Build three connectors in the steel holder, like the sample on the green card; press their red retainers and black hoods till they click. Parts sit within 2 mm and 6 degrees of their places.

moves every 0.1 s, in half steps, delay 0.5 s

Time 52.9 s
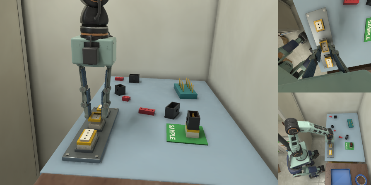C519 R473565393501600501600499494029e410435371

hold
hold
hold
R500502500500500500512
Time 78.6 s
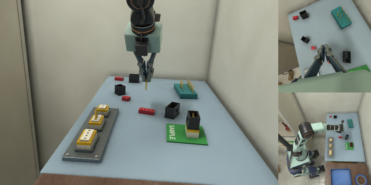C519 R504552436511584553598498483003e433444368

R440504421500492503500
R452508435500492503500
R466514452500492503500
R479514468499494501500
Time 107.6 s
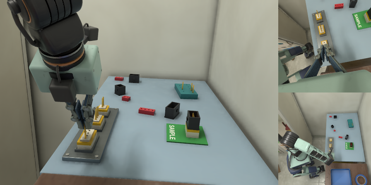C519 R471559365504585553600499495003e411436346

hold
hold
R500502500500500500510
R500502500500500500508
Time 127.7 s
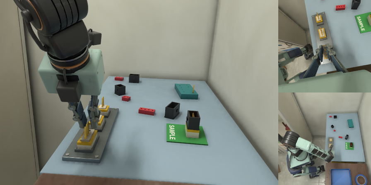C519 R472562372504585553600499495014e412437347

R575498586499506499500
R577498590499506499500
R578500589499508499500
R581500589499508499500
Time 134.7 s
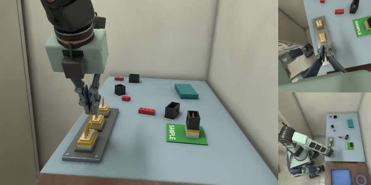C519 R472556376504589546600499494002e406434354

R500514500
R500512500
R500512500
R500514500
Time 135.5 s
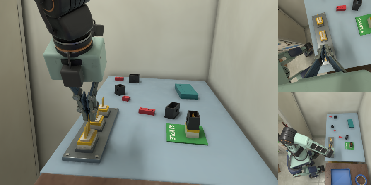C519 R472559375504589546600499495002e408434353

hold
R500500500500500500510
R500500500500500500508
hold
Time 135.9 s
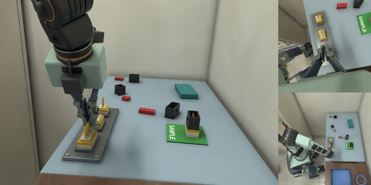C519 R472562375503589546600499495002e410435351

hold
hold
hold
hold
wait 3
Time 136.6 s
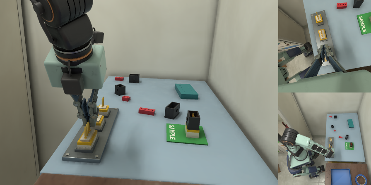C519 R472562375504589546600498495002e410435351

R501476501499500501500
R503452508497502503526
R510448541493506501500
R517462576487510504500
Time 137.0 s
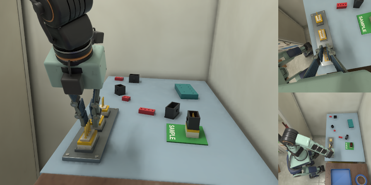C519 R472562375504589546600498495014e410435351

R523480599484512504500
R526490610484512504500
R527498612484512504500
R526500610486512503500
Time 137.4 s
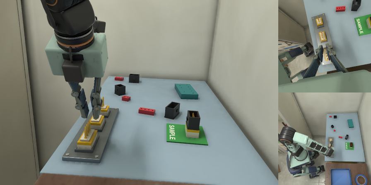C519 R472556377504590544600499493017e407434354

R526500610486512503500
R527500614486514503500
R527502612486514503500
R527504612486512503500
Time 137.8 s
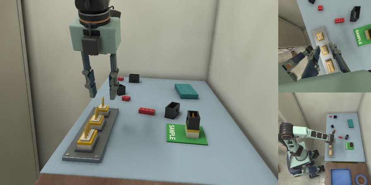C519 R477552399504594533599501485040e405433360

R526516607486512503500
R526530605486514503500
R519546581484514501500
R511554551486512500500
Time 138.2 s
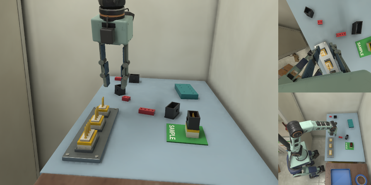C519 R483552423503598521597502476040e416436366

R507550524490510501500
R503538508493508501500
R501520501
R500506500
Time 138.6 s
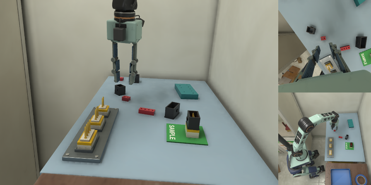C519 R488556446501600509594502467040e432445380

R500500497500500500500
hold
R500500500
R500502500
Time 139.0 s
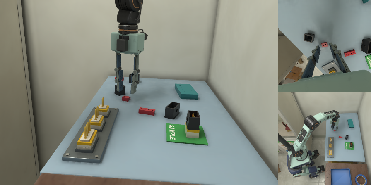C519 R489566451500600501592500460040e439454391

R499512501
R499522501
R501526501
R501524501
R500516500
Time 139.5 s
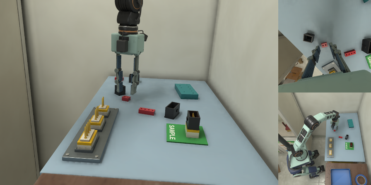C519 R489566451500600501592500460040e439454392

R500510500
R500506500
hold
hold
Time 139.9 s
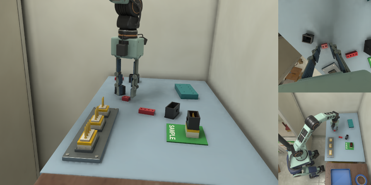C519 R489570452500600501592500460040e440456393

R500500500500500500460
hold
hold
hold
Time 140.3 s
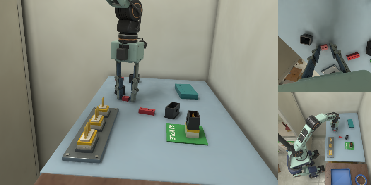C519 R489573452500600501592500460040e441457393

hold
hold
hold
hold
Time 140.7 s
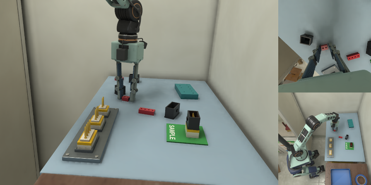C519 R489573452500600501592500460029e441457393

R499478499500516500500
R497454494500532500500
R493432482499546499500
R487424465499556499500
R474432438500560500500
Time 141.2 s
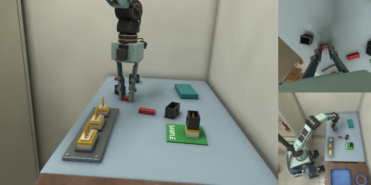C519 R489573452500600501592500460024e441457393

R464450411500562503500
R459474397500562503500
R457492395499560501500
R462502403499562501500
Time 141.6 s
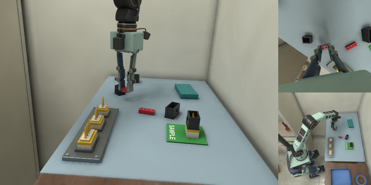C519 R488562449501600501578500437024e436452392

R469504421499560501500
R479508445499550501500
R487510465499538501500
R493508482499522501500
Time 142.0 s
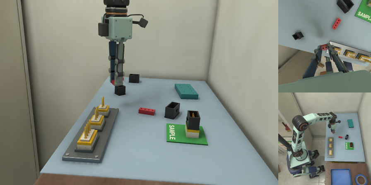C519 R481553430501600502541501409024e422441382

hold
R500500500
hold
hold
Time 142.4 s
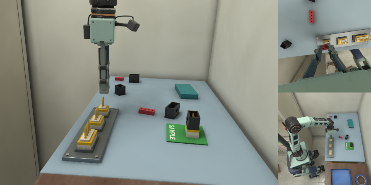C519 R475554414501600501502501400024e412436375

R500506500
R500510500
R500512500
R500512500
R500518500
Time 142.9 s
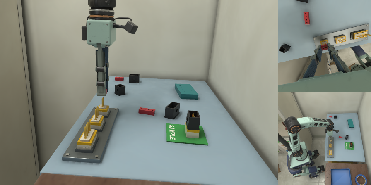C519 R474555413501600501496501400024e411436374

R500522500
R500524500
R500522500
R500518500
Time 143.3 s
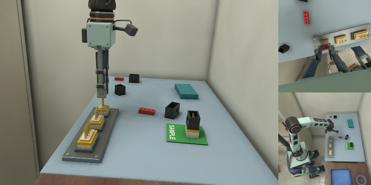C519 R474557413501600501496501400024e412436375

R500514500
hold
R500502500
hold
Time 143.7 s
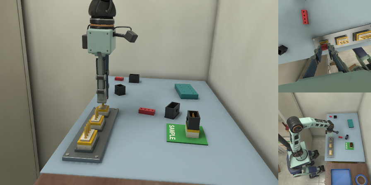C519 R474561413501600501496501400024e415437376

hold
R500508500
R500512500
R500516500
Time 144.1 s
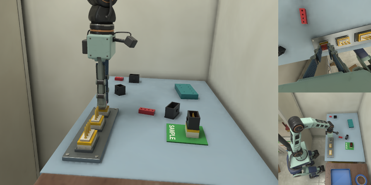C519 R474564413501600501496501400024e416438377

R500520500
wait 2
R500514500
R500508500
R500504500
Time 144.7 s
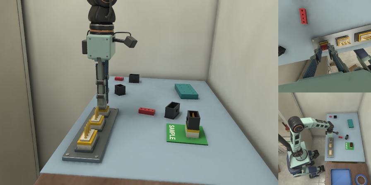C519 R474564413501600501496501400024e416438377

R500502500
hold
hold
R500502500499500499512
hold
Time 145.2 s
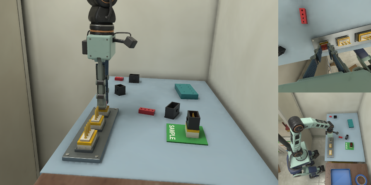C519 R474564413501600501496501400024e416438377

hold
hold
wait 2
R501468499
R507440501
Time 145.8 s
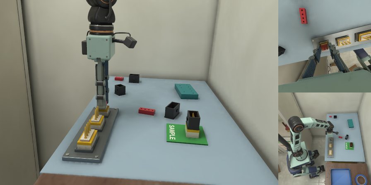C519 R474564413501600500496500400036e416438377

R534444511501506501500
R568470522500512503497
R588488528499516501500
R586498529500516500500
R585510528500514500500
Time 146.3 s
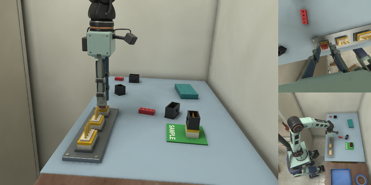C519 R474560413502600500496500400036e415437376

R584522527500514500500
R567538521500514497500
R548552517500514497500
R527550510501512499500
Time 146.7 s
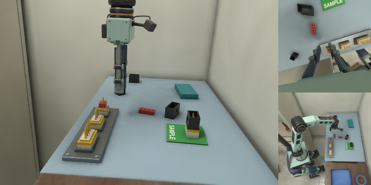C519 R489553418501600500487500401033e420439379

R511540503501510499500
R503520500
R500506500
R500500500
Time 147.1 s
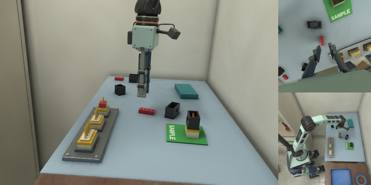C519 R504559423500600500477500403033e434448385

hold
R500502500
R500512500
R500522500
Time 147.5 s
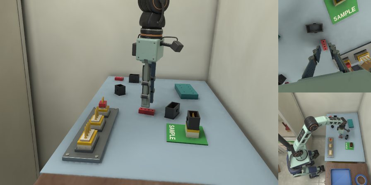C519 R507566424500600500471500404033e439453388

R500526500
R500524500501500499500
R500518500
R500512500
R500506500
